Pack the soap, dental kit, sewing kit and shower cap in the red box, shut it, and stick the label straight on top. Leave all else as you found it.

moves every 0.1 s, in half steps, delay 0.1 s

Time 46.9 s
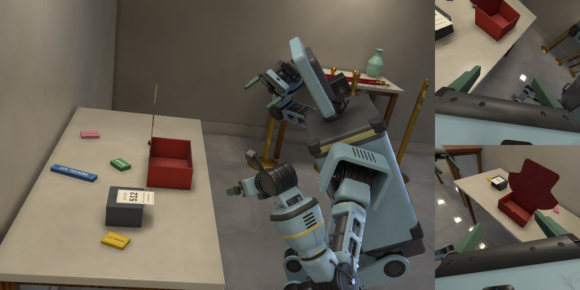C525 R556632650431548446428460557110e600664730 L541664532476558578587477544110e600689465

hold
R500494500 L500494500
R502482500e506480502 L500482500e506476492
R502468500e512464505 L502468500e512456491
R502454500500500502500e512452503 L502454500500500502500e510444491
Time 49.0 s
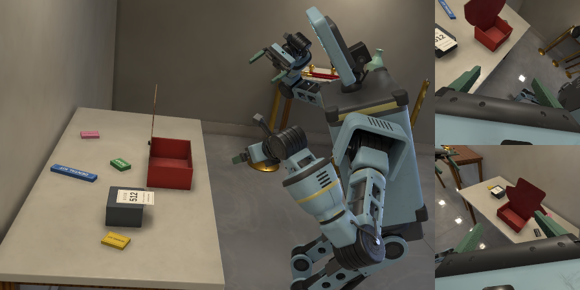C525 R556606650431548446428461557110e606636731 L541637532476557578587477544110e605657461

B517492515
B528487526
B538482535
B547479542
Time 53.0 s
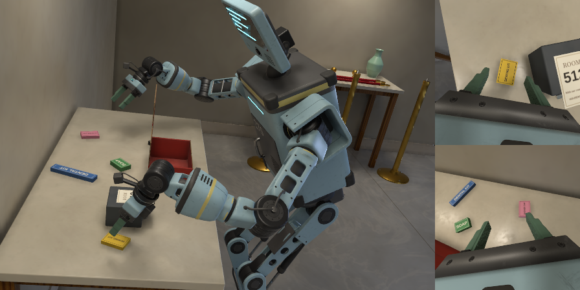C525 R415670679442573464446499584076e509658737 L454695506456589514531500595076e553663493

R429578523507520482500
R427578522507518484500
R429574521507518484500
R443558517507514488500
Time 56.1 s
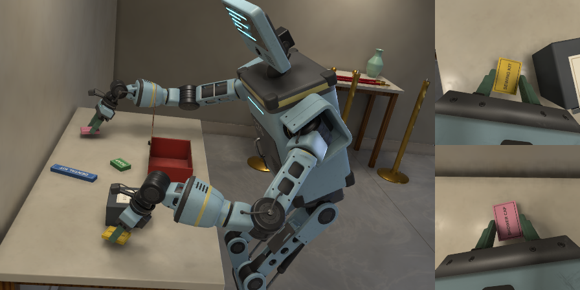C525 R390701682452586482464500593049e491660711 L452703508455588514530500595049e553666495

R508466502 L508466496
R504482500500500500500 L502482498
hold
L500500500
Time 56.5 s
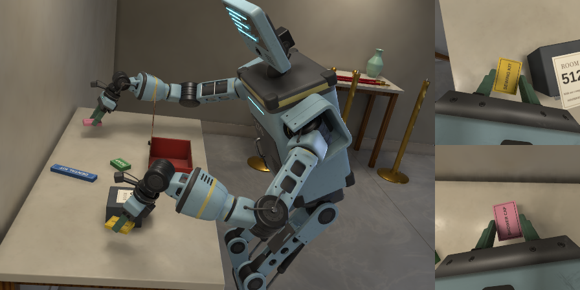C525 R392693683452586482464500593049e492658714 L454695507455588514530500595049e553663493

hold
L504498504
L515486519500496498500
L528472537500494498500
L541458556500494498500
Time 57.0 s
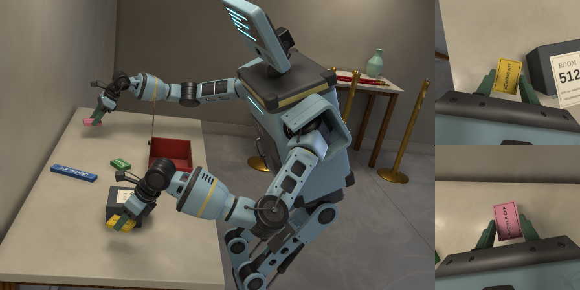C525 R392693683452586482464500593049e492658714 L455693509456589513529500596049e554663493

L549450570500492498500
L548452578502490498500e500506504
L546456584504490500500
L542460590504490502500
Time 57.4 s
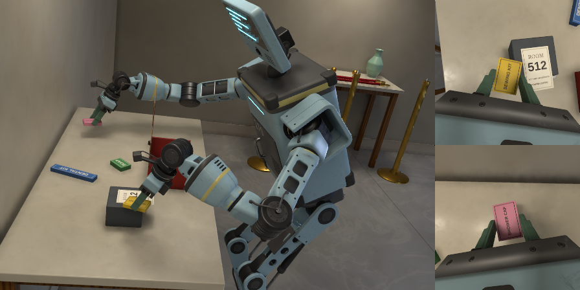C525 R392693683452586482464500593049e492658714 L464683524456589511523500597049e556663492

L537464594504490502500
L533470596506490502500
L531476600506490504500
L527484601504490504500e454506540
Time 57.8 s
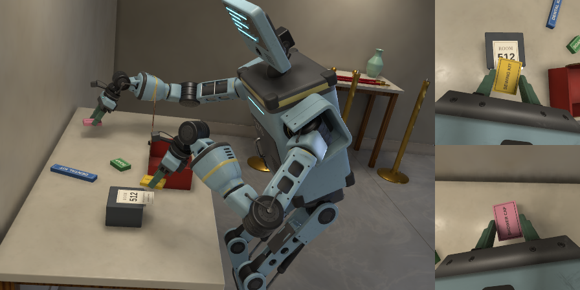C525 R392693683452586482464500593049e492658714 L472675544453588510515497599049e550665497

L525494603502490502500e446484531
L521504603502490500500e441466529
L519512603502492498500e436462537
L517518603500492498500e434458547
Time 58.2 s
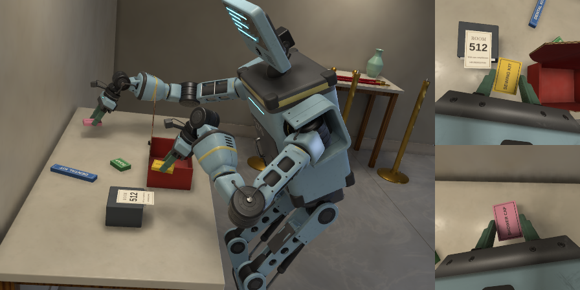C525 R392693683452586482464500593049e492658714 L477674567450586507507496600049e539663504

L517524601498490496500e431456557
R500500500 L515526601498490496500e433454567
L515528601498490496500e436452575
Re500506496 L513528599498490496500e440448581
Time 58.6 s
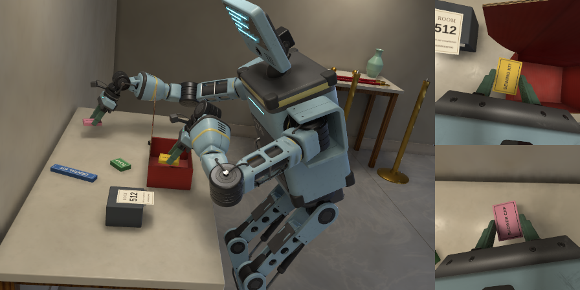C525 R392693683452586482464500593049e492658714 L480678589451587502500498600049e523653516

L513528593498490496500e452462588
L510522575498492496500e468484577
L507514554e481490555
L505508528e491492528
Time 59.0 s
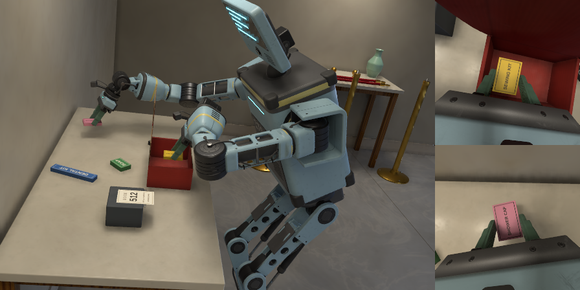C525 R392693683452586482464500593049e492659713 L482684609453588496492500600049e512645535

hold
hold
hold
L492524498
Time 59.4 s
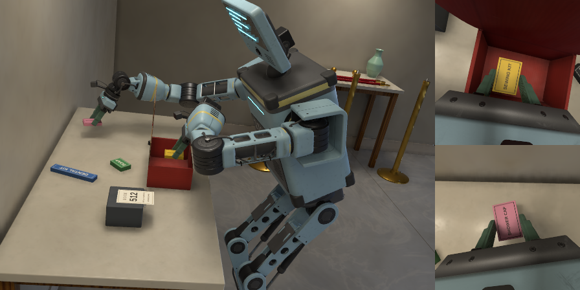C525 R392693683452586482464500593049e492659713 L483685613454588496492500600049e511644538

L482548495500498500500
L474564493
L472570493
L474568495
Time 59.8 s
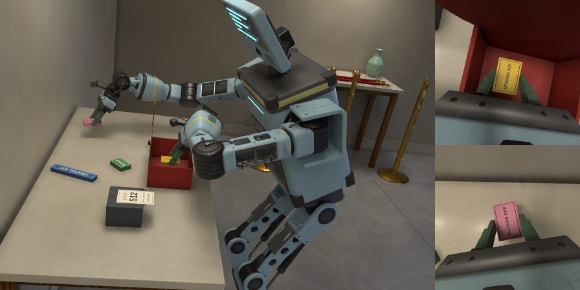C525 R392693683452586482464500593049e492659713 L480694612454589496491500600049e513649537

L478560495
L484542497
L490524500
L496512500
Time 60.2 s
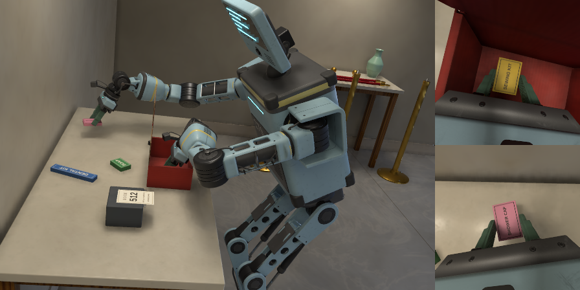C525 R392693683452586482464500593049e492659713 L475707610454588496491500600049e515654537

L500504500500500498500
hold
hold
R528490501502502490500 L500500500500500500510
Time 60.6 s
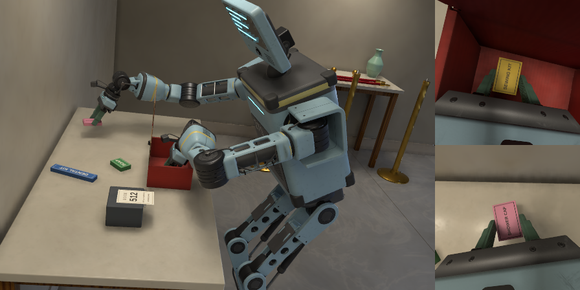C525 R392693683452586482464500593049e492659713 L474708611454589496491500600049e515655537

R558476505507504480500
R582464508509504472500
R598460507512506469500
R606458507512506469500
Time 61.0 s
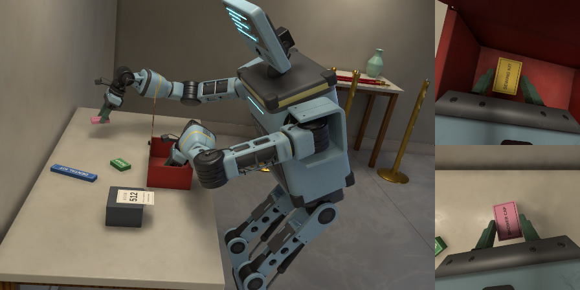C525 R403689684462592487467500594049e493657718 L474708611454589496491500600059e515655537

R608460507509508470500 L502496500
R608462505507508474500e522478545 L512476501
R610464505507508480500e527460559 L526452501
R610464503507510486500e537448568 L538430502
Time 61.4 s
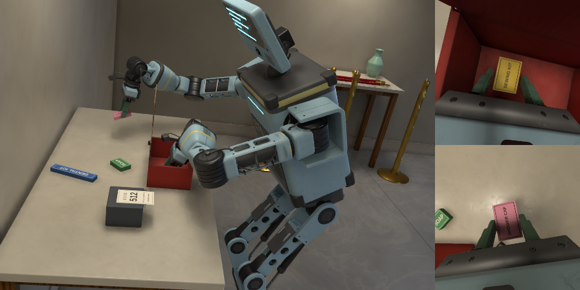C525 R426680686480598496472498596049e497654726 L475706611454589496491500600059e515654537

R610468501504512490500e541446566 L544414502
R608472495502512496500e545450560 L544406496e486450497
R607478487500510500500e544460550 L539412486500502500500e485426485
R602484471500510504500e532476534 L516432455498504500500e500432452
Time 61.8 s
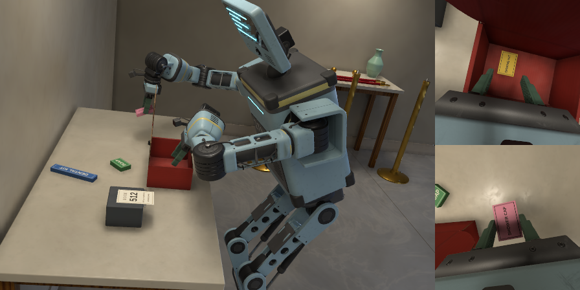C525 R449673686486599501479496598049e506643741 L484688611454589496491500600059e512646536

R593494450500510506500 L490458423498508498500e520460419
R576504428497508512500 L471480406500508498500e537480402
R560514411497506516500 L463494402500508500500
R545520402495506520500e452518452 L459498404500510502500
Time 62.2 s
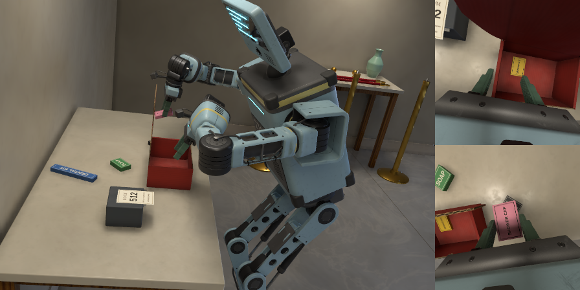C525 R469672677480598502486495599049e509641744 L484678597454589498496500600059e516636521

R531526399495504520500e441506441 L459500404500510500500e558506417
R523526397495502520500e435504427 L459500404500508500500
R517526393495502522500e432502415 L459500404500508502500
R515528395495502522500e435494405 L459500404500510502500
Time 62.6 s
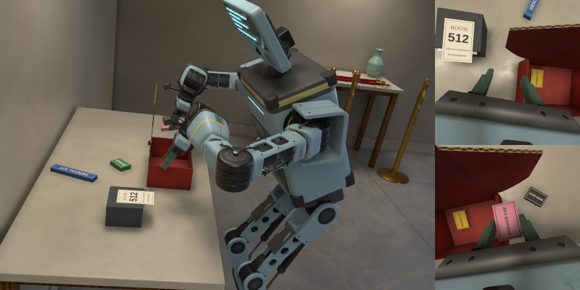C525 R478677655465594499490497599049e497644731 L475677575454589502503500600059e529636502

R517526401495502522500e439482399 L459498404500510500500
R514520421497500518500e454482412 L461498406500508500500
R509514444497500512500e471484435 L462498410500508500500
R505508470e486488465 L469500428498508502500
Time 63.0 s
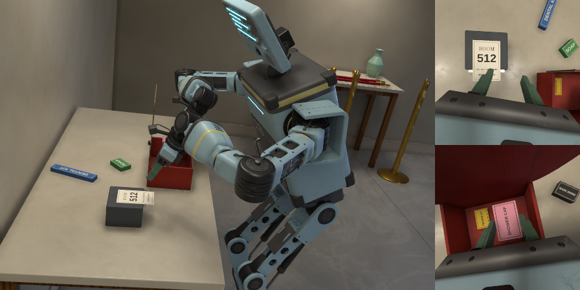C525 R481682634451587497491499600049e484642709 L467677553454588505510500599059e541635491

L478500449
R500500502500500500500 L489500473500502500500
L496500494
hold
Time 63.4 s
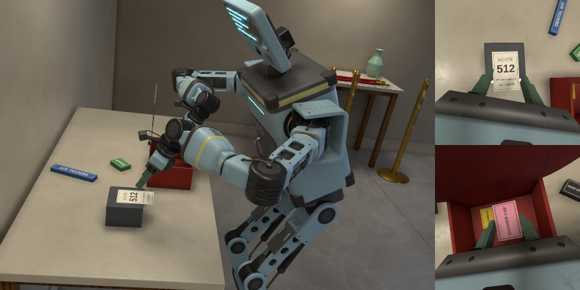C525 R482683631449586496492500600049e482640705 L462677542454588507515500599059e546634487

R500500500
R498504500
R490524500e500490504
R482548501e502494508
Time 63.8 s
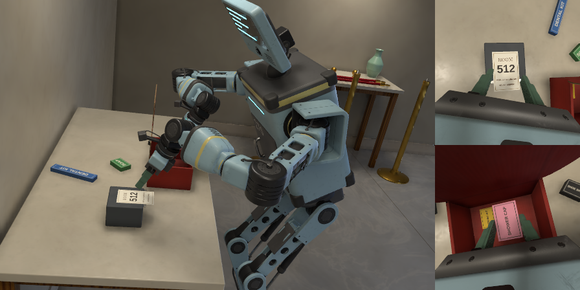C525 R482684631449586496492500600049e482640705 L462677541454588507515500599059e546634487

R476566503e508518510 L500500500
R474576503e509532510
R474572501e510530506
R478562501e508526504
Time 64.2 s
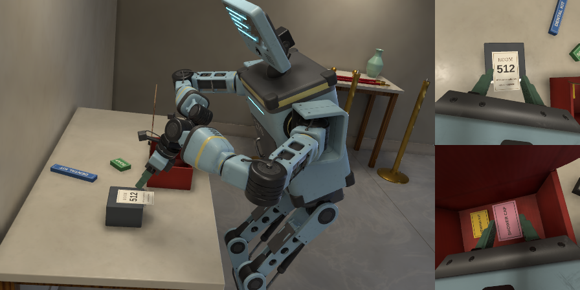C525 R476699631449586496492500600049e484643707 L462677542454588507515500599059e546634487

R482546501
R488530501
R494512500
hold
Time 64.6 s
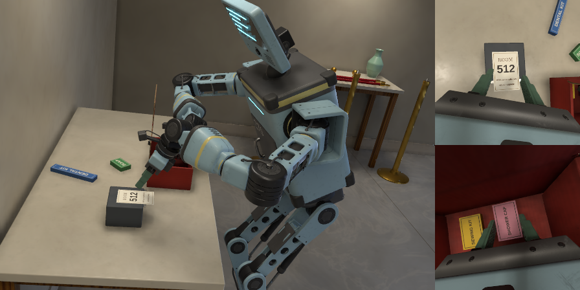C525 R473708631449586496492500600049e485647708 L462677542454588507515500599059e546634487

hold
R500500500500500500510
hold
hold
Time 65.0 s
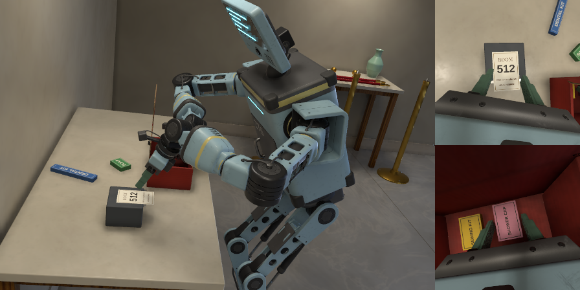C525 R473708631449586496492500600059e485648708 L462677541454588507515500599059e546634487

hold
R502496500
R514478501
R528454501
R542432500
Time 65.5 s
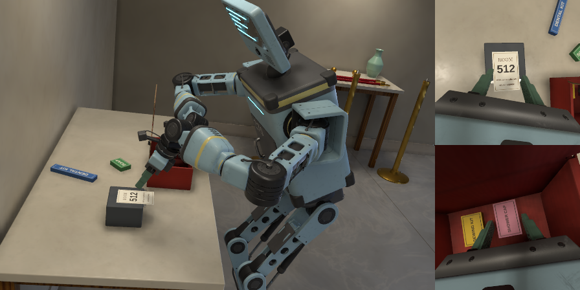C525 R475704631449586496492500600059e485647708 L462677542454588507515500599059e546634487

R550418500e487464487
R552410503e485452481
R542412510504500498500e483432483
R504436532512500497500e493432514
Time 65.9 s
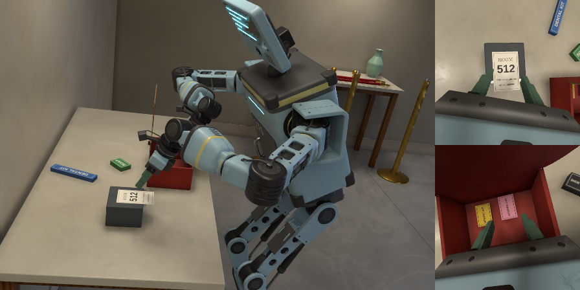C525 R485686632449586496491500600059e482640705 L462677541454588507514500599059e546634487

R465464556518498493500e514450549
R446482575512494493500e538470590
R448492588506490494500e555480611
R461490594498486498500
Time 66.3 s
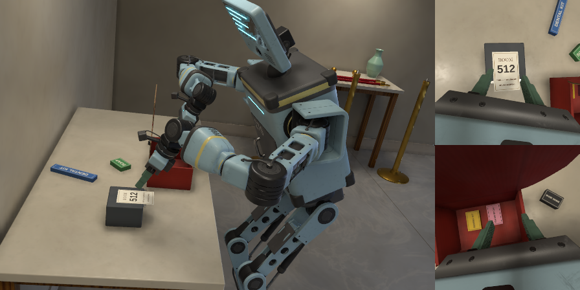C525 R478679645452588503488490599059e485628716 L462677541454588507515500599059e546634487

R473484595492482498500
R479478597488480497500
R483478597488480497500
R481476595492480496500
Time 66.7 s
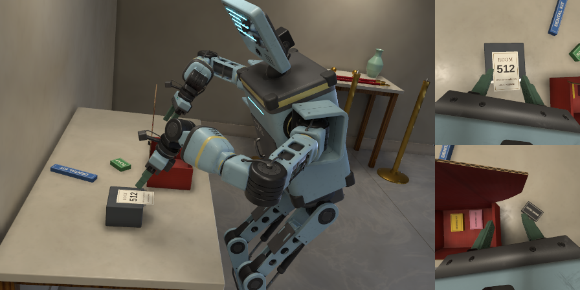C525 R472675666455589491475497597059e506626744 L462677542454588507515500599059e546634487

R478474591498480494500
R480478573500484494500
R485484551500488496500
R493492526
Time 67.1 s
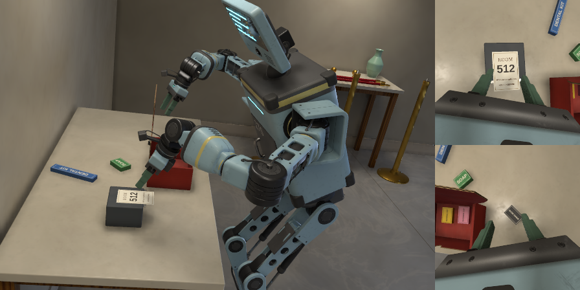C525 R467671683460590483462500592059e528625757 L462677542454588507515500599059e546634487

hold
R500500500
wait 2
B508498496
B523493488
